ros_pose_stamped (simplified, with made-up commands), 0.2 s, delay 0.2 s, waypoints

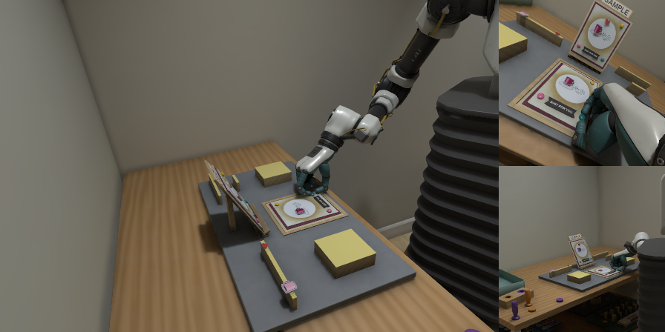R 349 -341 20, 17 15 -97, 91 -40 10, 4, tips 18 34 106, 18 62 108, 6 43 74, -10 40 66, -22 39 59. Base. Camera 917 70 484, -57 -68 -46, -73 68 -9
pose: {position: {x: 0.3490, y: -0.3415, z: 0.0195}, orientation: {x: -0.828, y: -0.549, z: -0.114, w: 0.015}}
gripper: {position: 0.0036}
thumb: {thumb_x: 0.0176, thumb_y: 0.0340, thumb_z: 0.1056}
index: {index_x: 0.0178, index_y: 0.0620, index_z: 0.1084}
middle: {middle_x: 0.0060, middle_y: 0.0433, middle_z: 0.0738}
ring: {ring_x: -0.0097, ring_y: 0.0400, ring_z: 0.0656}
little: {little_x: -0.0216, little_y: 0.0394, little_z: 0.0591}
base: {forward: 0.0000, left: 0.0000, turn_left: 0.000}

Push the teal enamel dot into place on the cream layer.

pose: {position: {x: 0.3455, y: -0.3416, z: 0.0160}, orientation: {x: -0.829, y: -0.547, z: -0.113, w: 0.016}}
gripper: {position: 0.0137}
thumb: {thumb_x: 0.0167, thumb_y: 0.0233, thumb_z: 0.1090}
index: {index_x: 0.0176, index_y: 0.0606, index_z: 0.1079}
middle: {middle_x: 0.0059, middle_y: 0.0440, middle_z: 0.0743}
ring: {ring_x: -0.0097, ring_y: 0.0400, ring_z: 0.0658}
little: {little_x: -0.0216, little_y: 0.0394, little_z: 0.0594}
base: {forward: 0.0004, left: -0.0002, turn_left: 0.000}
